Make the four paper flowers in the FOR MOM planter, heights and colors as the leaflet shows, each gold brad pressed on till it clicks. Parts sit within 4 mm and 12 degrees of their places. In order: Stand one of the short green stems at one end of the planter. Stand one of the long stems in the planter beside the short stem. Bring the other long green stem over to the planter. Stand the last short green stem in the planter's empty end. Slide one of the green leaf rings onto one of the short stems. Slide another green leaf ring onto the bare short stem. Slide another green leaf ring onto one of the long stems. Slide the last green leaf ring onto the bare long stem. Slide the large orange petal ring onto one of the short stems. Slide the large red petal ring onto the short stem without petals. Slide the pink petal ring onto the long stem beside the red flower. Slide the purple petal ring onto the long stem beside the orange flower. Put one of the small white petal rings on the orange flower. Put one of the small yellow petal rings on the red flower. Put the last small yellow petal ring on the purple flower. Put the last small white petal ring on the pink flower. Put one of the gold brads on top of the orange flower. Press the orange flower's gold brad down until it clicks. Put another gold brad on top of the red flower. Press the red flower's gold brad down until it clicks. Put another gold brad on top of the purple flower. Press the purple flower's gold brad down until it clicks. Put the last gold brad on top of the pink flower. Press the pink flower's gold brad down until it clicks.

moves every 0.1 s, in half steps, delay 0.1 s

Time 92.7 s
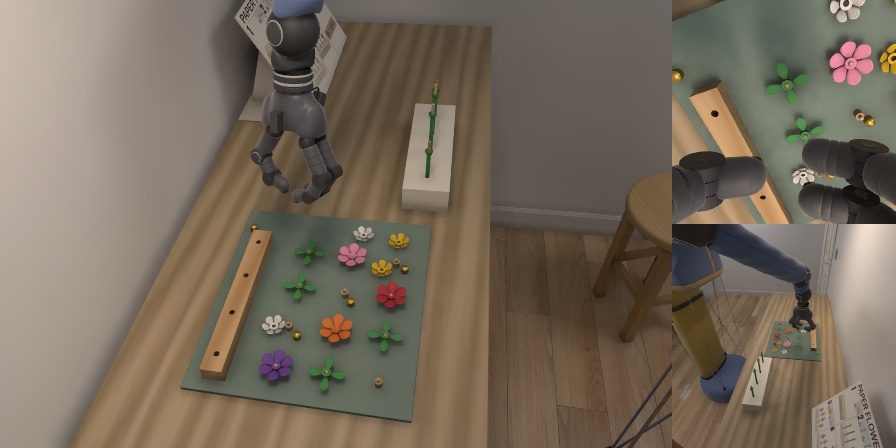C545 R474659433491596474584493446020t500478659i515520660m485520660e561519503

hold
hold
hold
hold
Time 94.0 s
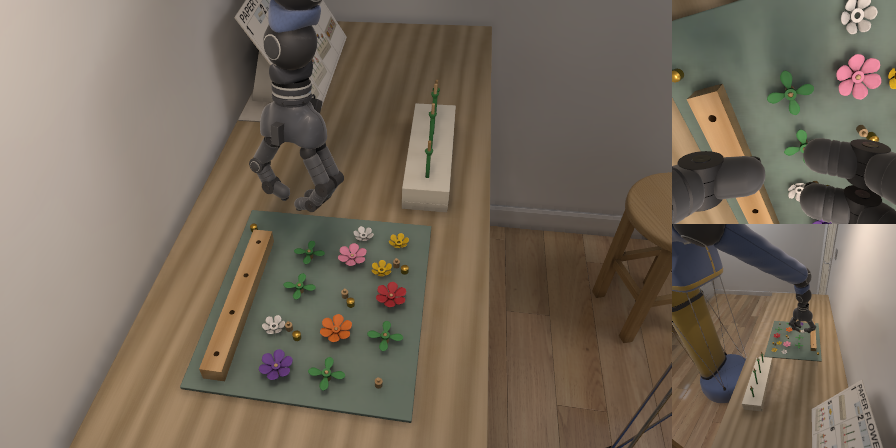C545 R474665433493597479588496452025t500475659i515523660m485523660e558519500

R499548498514478496500e462530459
R502548494518472497500e461536455
R502546494520472498500e459532450
R501546496520474498500
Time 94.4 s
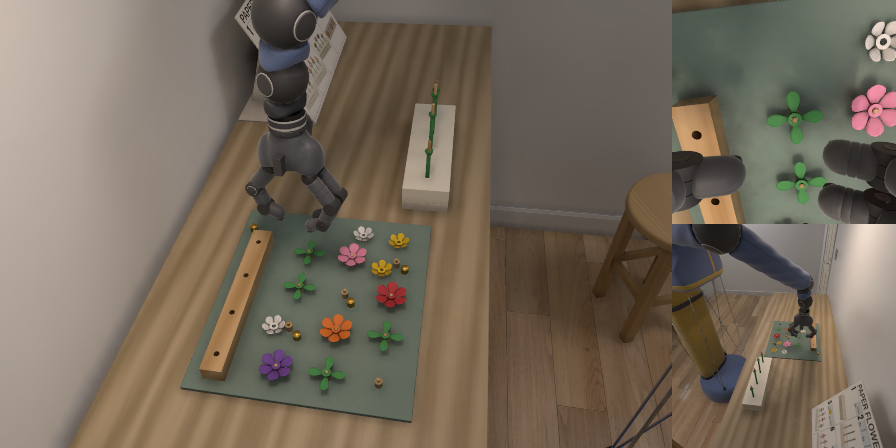C545 R473675433498599487594497465045t500465658i515533660m485533660e551525492

R501546496519476499500e469546457
R504544495513484500500e483554474
R504538499506492500500
R501522498
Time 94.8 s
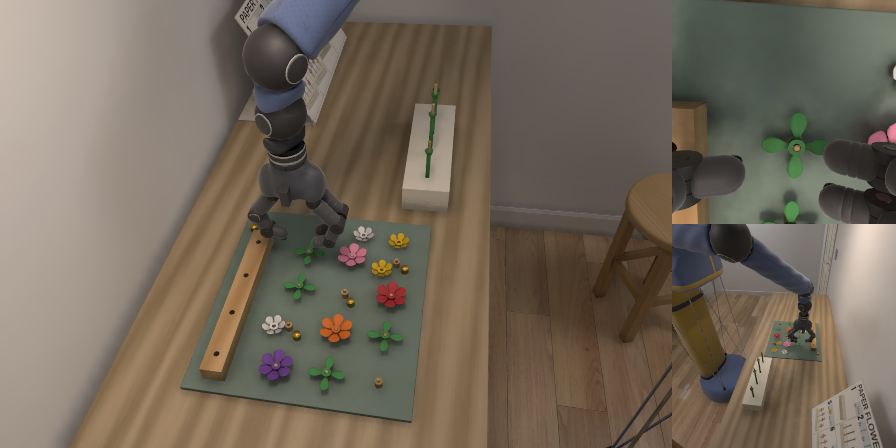C545 R474687433501600499598499482046t500465659i515533660m485533660e545534484

R503516497
hold
hold
R501498496
R501498498
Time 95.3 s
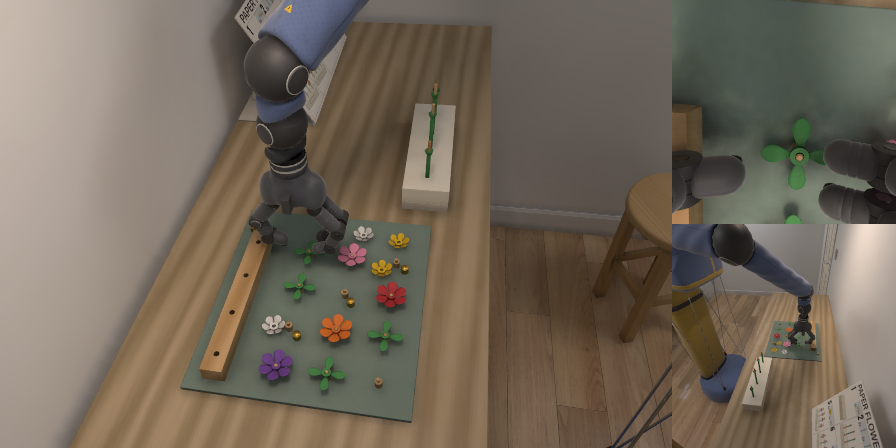C545 R474690433500600500599499483046t500465659i515533660m485533660e544536482

hold
hold
hold
R500496500502500501500
hold
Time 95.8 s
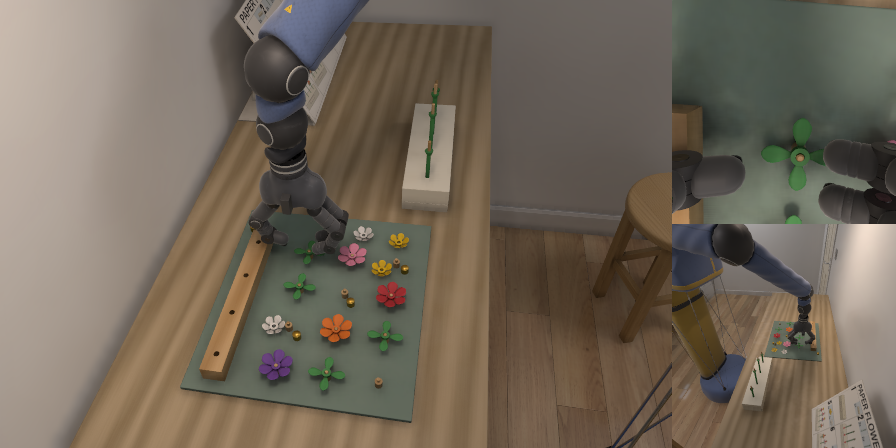C545 R474690433500600500599500483046t500465659i515533660m485533660e544536482

hold
hold
R505510497t500504500i500495500m500495500
R507522496
R506524495t500503500i500495500m500495500
